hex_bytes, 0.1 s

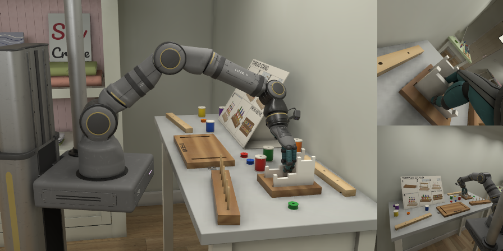R 271 419 1120, 0 100 0, 17 0 -99, 5, tips 13 30 105, 20 47 106, 6 48 105. Base. Camera 465, 0 26 97, 100 0 0

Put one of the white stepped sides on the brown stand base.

800800800800800800FFF800800800800800800800800800800800800
